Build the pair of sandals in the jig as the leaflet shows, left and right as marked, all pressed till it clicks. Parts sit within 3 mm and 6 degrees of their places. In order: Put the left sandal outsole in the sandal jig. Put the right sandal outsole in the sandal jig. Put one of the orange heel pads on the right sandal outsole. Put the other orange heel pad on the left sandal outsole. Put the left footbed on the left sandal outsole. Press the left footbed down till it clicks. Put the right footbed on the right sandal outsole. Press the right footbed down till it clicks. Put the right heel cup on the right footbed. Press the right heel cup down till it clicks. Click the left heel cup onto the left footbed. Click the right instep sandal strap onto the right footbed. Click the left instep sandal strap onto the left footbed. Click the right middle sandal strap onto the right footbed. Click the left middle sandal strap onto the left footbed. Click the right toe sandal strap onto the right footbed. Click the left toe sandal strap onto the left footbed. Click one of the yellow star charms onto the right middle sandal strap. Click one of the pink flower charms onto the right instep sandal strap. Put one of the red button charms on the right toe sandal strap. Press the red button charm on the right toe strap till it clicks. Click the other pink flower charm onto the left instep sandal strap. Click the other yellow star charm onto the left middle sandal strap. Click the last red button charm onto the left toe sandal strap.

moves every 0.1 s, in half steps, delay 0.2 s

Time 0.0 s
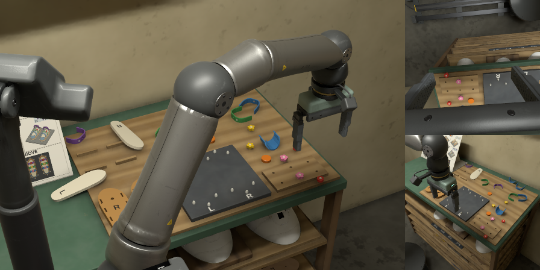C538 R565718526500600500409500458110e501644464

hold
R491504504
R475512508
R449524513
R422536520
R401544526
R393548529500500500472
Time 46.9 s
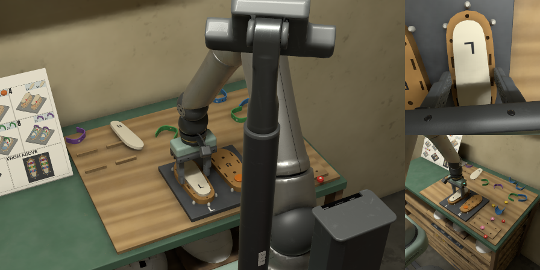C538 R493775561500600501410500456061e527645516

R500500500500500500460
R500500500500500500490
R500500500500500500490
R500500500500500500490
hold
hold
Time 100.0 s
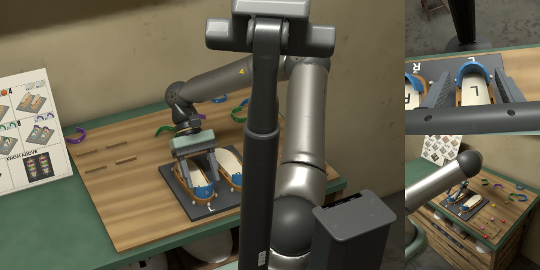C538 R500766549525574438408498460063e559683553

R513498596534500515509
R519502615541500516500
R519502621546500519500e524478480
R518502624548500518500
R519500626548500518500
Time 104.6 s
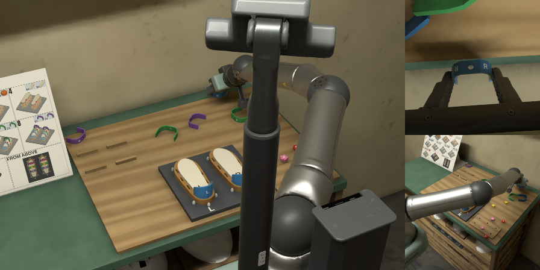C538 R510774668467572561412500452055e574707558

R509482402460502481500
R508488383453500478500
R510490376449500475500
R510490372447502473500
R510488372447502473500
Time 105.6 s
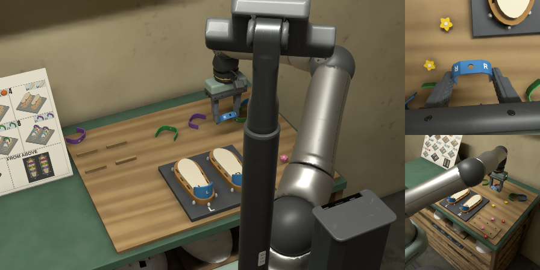C538 R516765608506599487411500455055e570684550

R509488374448502475500
R511490378448502475500
R510494387451502478500
R506512416464502484500
R503530447477500492500
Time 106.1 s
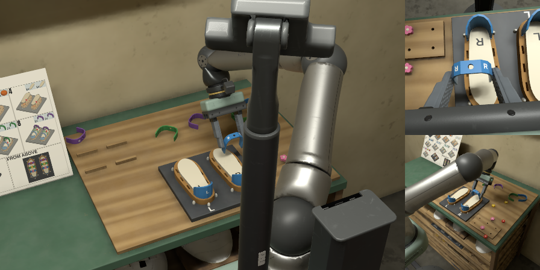C538 R520762574527579444410500457055e567683551

R501534476490500495500
R501528491
R499518498
hold
hold
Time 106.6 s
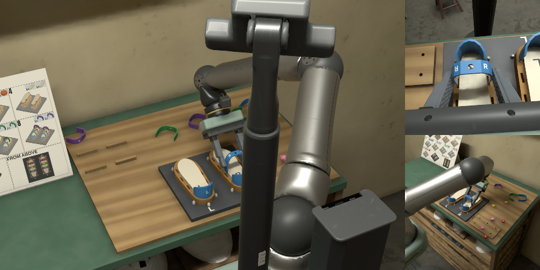C538 R520769567530571437410500457055e566688553

hold
R501506504498500501500
R502512506
R500516504
R498516501
R499518498
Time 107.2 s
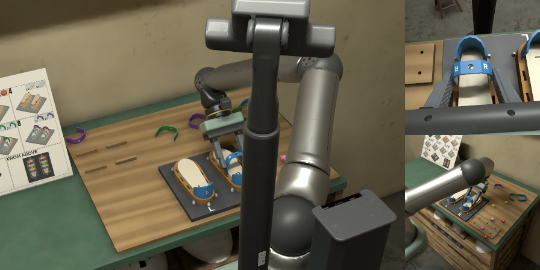C538 R521771568530571436410499457055e566690554

R500520500500500500500
R500518500
R500522500
hold
hold
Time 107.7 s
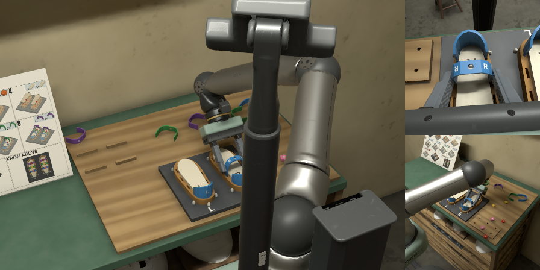C538 R520774568530570435410499457055e565692556

R500514500
R500506500
R500498500
R500492500
R500490500
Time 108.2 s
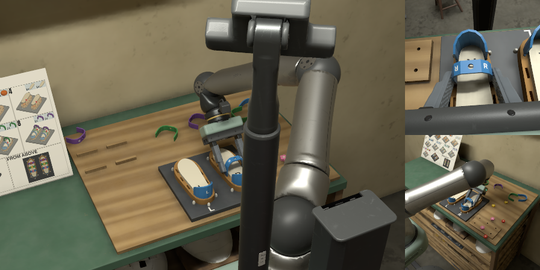C538 R520774568530570436410499457055e566692555

hold
hold
hold
R500504500
R499508498
hold
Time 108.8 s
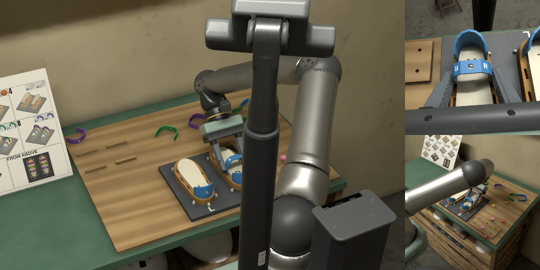C538 R520773568530571436410499457055e566691555

R500502500499500498518
hold
hold
hold
hold
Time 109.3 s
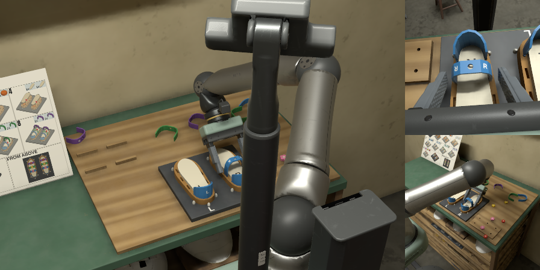C538 R520774568530570436410500457073e566691555

hold
R500476500
R501452502501502502500
R503454514505506502500
R505472530510510505500
R509486563520520507500
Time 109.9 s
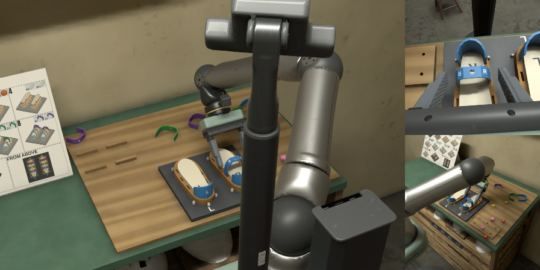C538 R521766569528572436409500459073e567687553

R516496590530530510500
R519500609536536510500
R520502617539538506500
R518502619542540503500
R518502619544540502500
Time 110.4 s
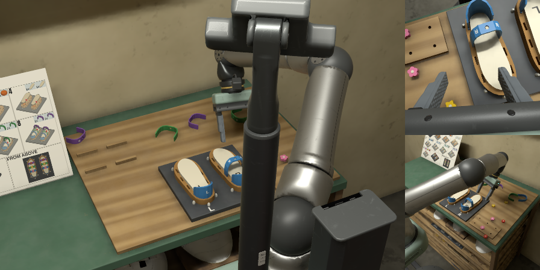C538 R524764594507588454401500486073e571686551

R521500621544540498500
R522502622543540494500e482498505
R518502624544540492500
R517502620542538488500
R518502613540536487500
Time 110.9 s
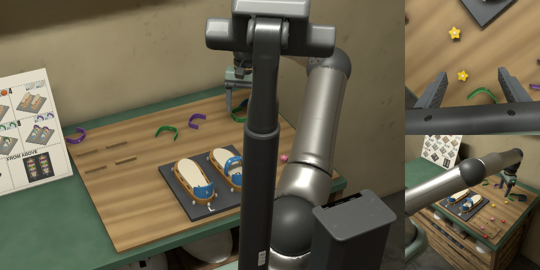C538 R529764627498600491403500523073e568686552

R516506603535534486500
R511516573525524488500
R504528543516514492500
R503522518
R500508506
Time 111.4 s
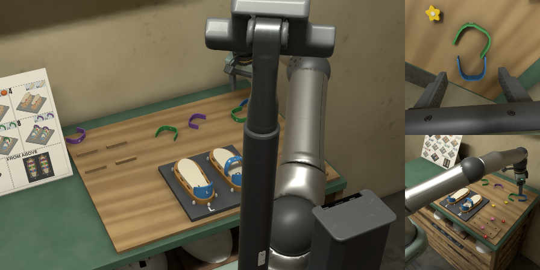C538 R532768650510598517412500548073e559692557

hold
hold
hold
hold
R506522498
R510542498
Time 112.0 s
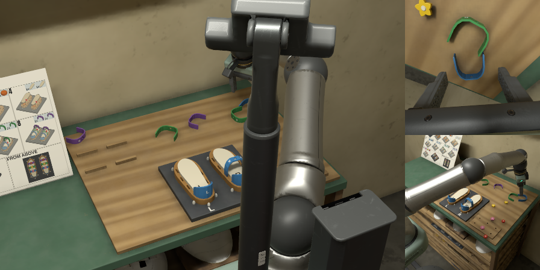C538 R532769650510598518412500548073e559693557

R510546503502500499500
R506538504
R504534505
R504532505
R502524506
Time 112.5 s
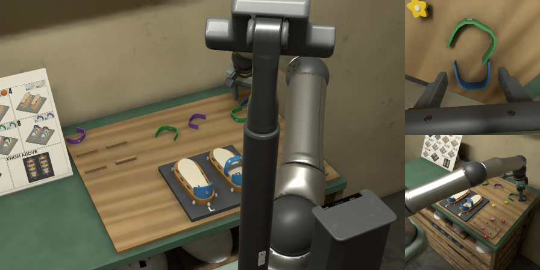C538 R534778650510598519412500548073e560698559

R501514504
hold
R500502500500500500460
R499500498500500500460
R500500500500500500460
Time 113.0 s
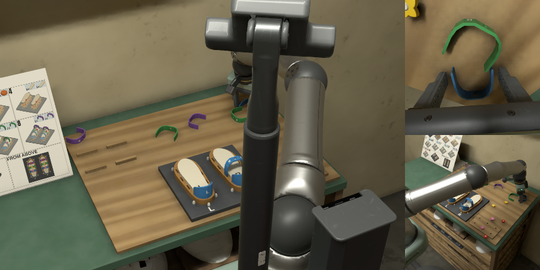C538 R535783651510598519412500548073e560700559

R500500500500500500490
R500500500500500500490
R500500500500500500490
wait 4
R500474500
R499450498500502500500
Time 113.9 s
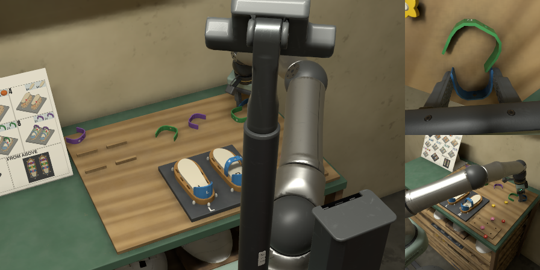C538 R535783651510598519412500548054e560700559

R499452496500508500500
R496472495500520500500
R490488491500540500500
R488496485499558498500
R486498482499570498500
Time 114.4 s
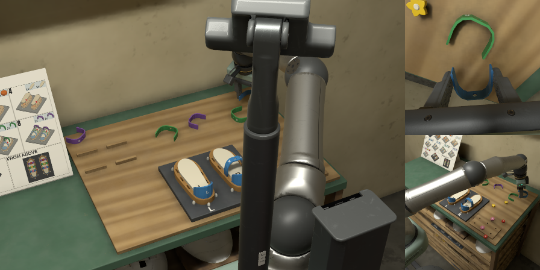C538 R534774650512598517419500558054e558695558

R486500480500576500500
R484500481500576500500
R484500481500576500500e462508506
R486500480500576500500
R486500480500576500500
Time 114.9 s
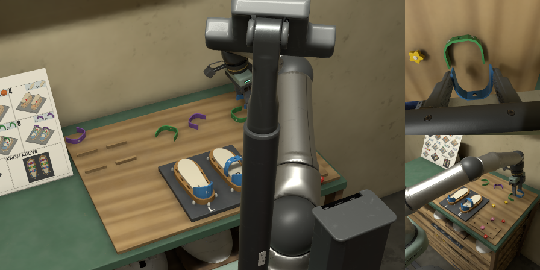C538 R530774645521598505473500596054e548696560

R486502480500576500500
R484500481500576500500
R484498481500578500500
R486500480500578500500
R485502478499576498500
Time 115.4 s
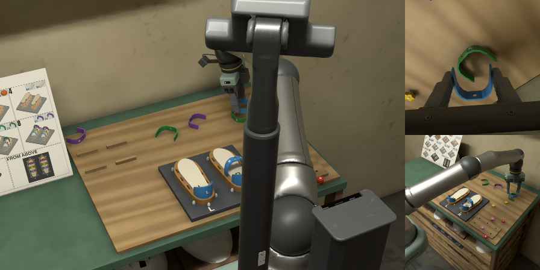C538 R526774640519598491545500589054e542700561

R486500480500576500500
R484500481500576500500e523502500
R486500480500578500500e532500500
R486502480500578500500e537494496
R484500481500576500500e536486493
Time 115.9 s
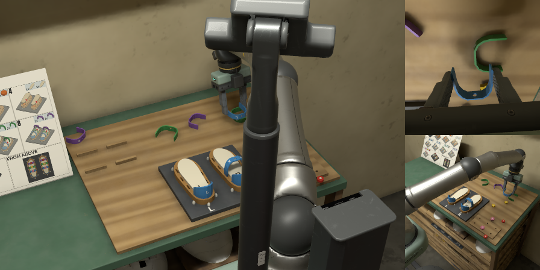C538 R522774634508598480593500537054e546700561

R486500480500576500500e541484490
R486504480500576500500e541480489
R486512482500570500500e543488490
R485522484500560500500
R492532490498540501500
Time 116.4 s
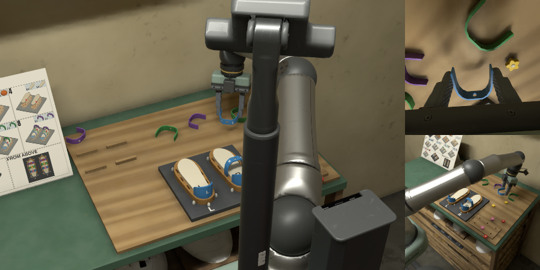C538 R518775629494598480594499466054e557696559

R496534495500522500500
R499530498
R499518498
R500508500
hold
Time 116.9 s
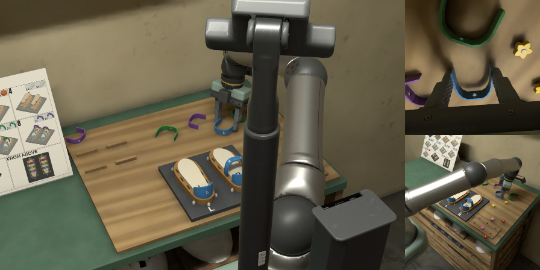C538 R516782626489598482582499442054e559697559

hold
hold
R500500500500500500513
hold
hold
hold
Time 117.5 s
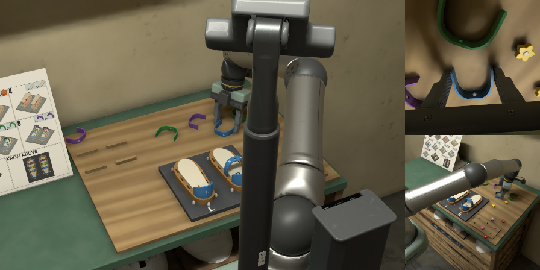C538 R516783627489598482582499442067e559698559

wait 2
R500478500
R500458500
R499464498499492503500
R499486496495478504500
R497496497493456503500
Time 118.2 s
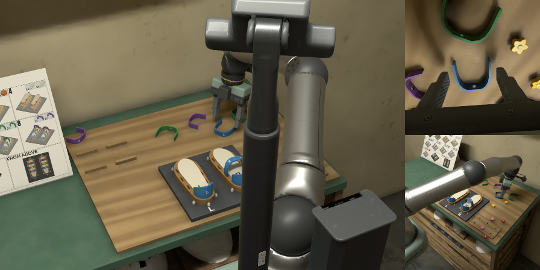C538 R516777626488597481584500446067e559695558

R493496494491436504505
R493496492486426503500
R495496491486424501500
R492498490485422499500
R494496490485420499500
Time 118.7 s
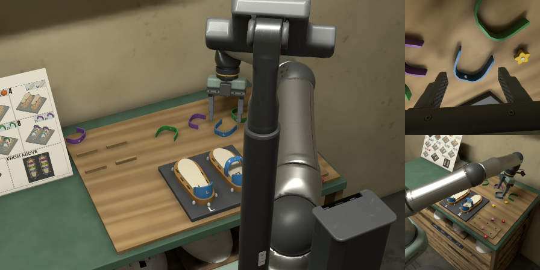C538 R515776625500595468600499499072e550704562

R495496491486420497500
R495494491486422492500
R492496490487422490500
R492496490490422491500
R495494491492422490500
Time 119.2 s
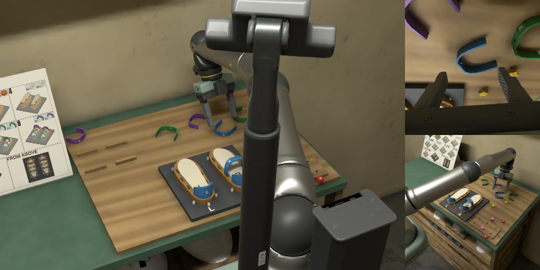C538 R513774622531589467573500568072e537707562

R495494491493420488500
R495496491494420485500
R495494491497422486500
R495494491499424487500
R495496491501422487500
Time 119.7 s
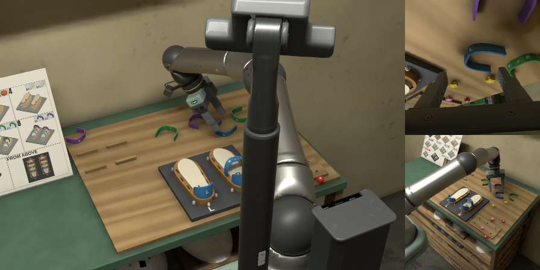C538 R512773620556582496506500600072e536695559

R493496492503422486500
R493494492506424487500
R495494491506426489500e534446472
R495496491507430491500e537452473
R495498493506448493500e527464477
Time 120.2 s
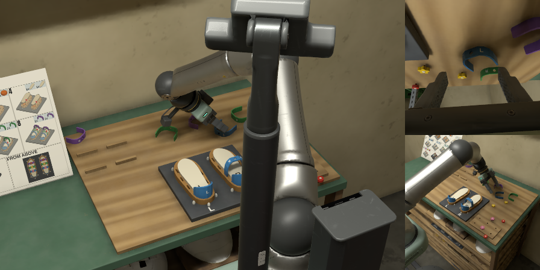C538 R510772617550573546432500574072e543679552

R496498495503468497500
R497500499502484499500
hold
R500500500500500500500
R500500500
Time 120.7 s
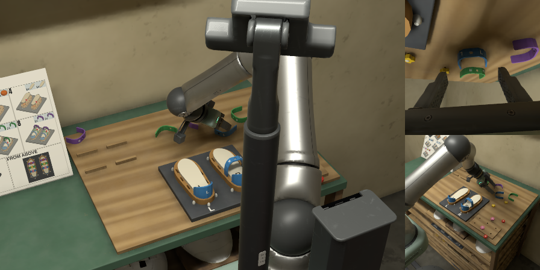C538 R509771616540571558418500557072e547673548

R503502501
R510514513
R521528526
R522532528
R518528525
R515526522
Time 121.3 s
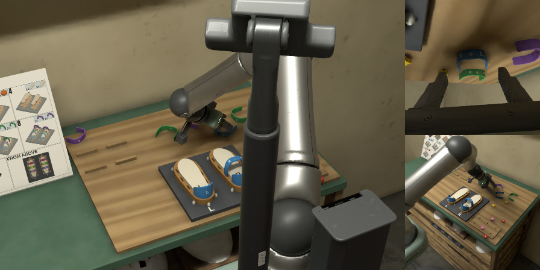C538 R512775620541571558418500557072e548677550

R516526519
R512518515
R508512510
hold
R501502502500500500460
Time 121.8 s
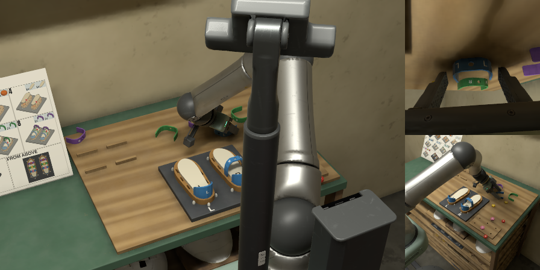C538 R516781625540571558418500557072e549681553

R500498500500500500460
R500500500500500500460
R500500500500500500490
R499500498500500500490
R500500500500500500490
R500500500
R500500500
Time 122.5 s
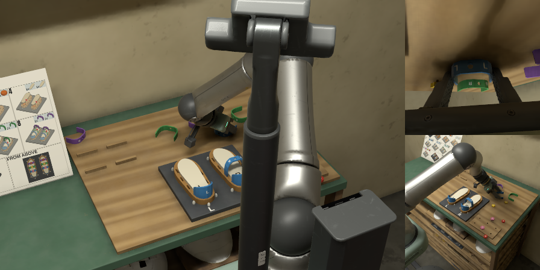C538 R516782626540571558418500557055e549681553

hold
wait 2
R500474500e508488493
R499450498500498500500e512470482
R498446488495494504500e520460475
R492456475487490510500
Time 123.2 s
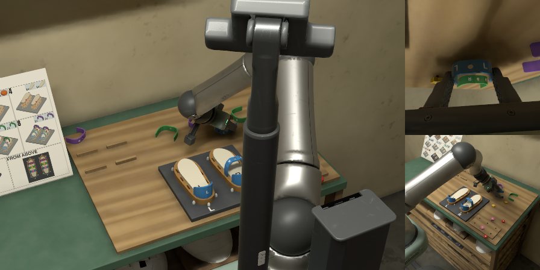C538 R516777625540571558418500557055e550678551

R484470448470478516500
R477482423456468524500
R471488408444462526500e581484466
R469488403438458524500e583512483
R468488401434456519500e570532499
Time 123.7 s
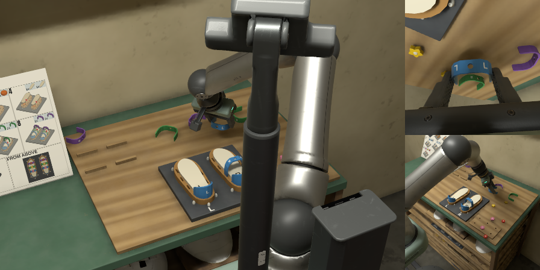C538 R511769609516591538407501536055e565668542

R467488399435456515500e547546516
R467490399433458509500
R467488399432458503500
R467488397430456497500
R467488399432456492500
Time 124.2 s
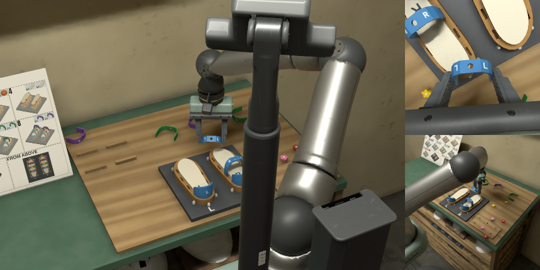C538 R503765582502598482400501495055e575679546

R469490403437458486500
R472494412442462484500
R479512435457472484500
R489530459474482489500
R495534481487492494500
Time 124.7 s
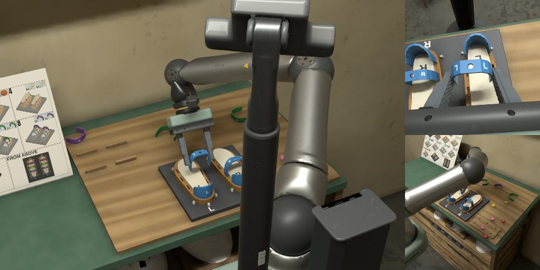C538 R496764558527575439408501460055e559693557

R498528494
R500516500
hold
hold
hold
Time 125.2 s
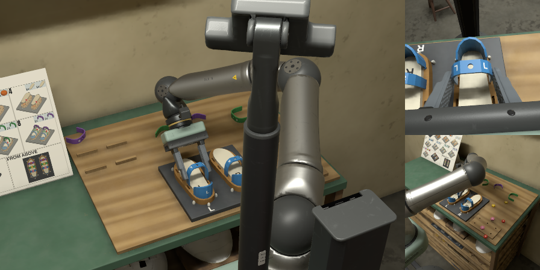C538 R496770556531570436410501457055e556698560

R500506500501500502500
R500514500
R500516500498500501500
R500518500
R500520500500500500500
R500520500
